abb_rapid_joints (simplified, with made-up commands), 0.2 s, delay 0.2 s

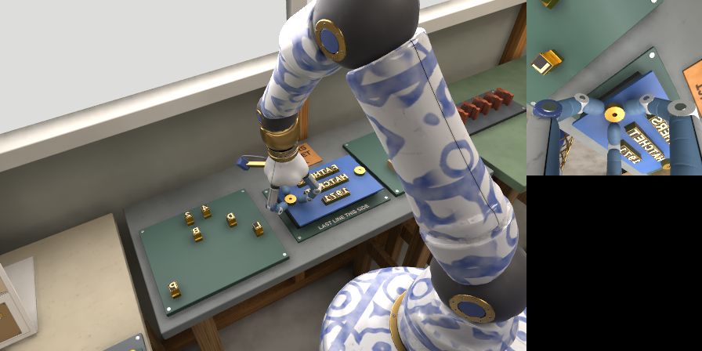R joints -8 28 -25 119 11 37 67, 433 -113 27, -4 -8 -100, -2 -100 8, 31, tips 0 -23 133, 20 12 133, -20 11 132. Torso joints 528. Base. Camera 89 346 665, 49 -53 -69, -78 -63 -6
MoveAbsJ [-7.8,28.3,-25.4,119.3,11.4,36.6,67.2], v10, fine, tool0;
g_MoveTo 30.5;
Set_thumb [0.0,-23.1,132.6];
Set_index [20.3,11.8,132.6];
Set_middle [-20.1,11.4,132.2];
Set_torso [528.3];
Set_base [0.0,0.0,0.0];

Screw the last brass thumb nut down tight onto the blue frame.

MoveAbsJ [3.3,26.4,-12.2,119.3,1.0,36.1,23.7], v300, fine, tool0;
g_MoveTo 30.6;
Set_thumb [0.0,-22.8,132.0];
Set_index [20.4,11.9,132.5];
Set_middle [-19.6,11.5,132.1];
Set_base [-0.1,0.2,0.0];
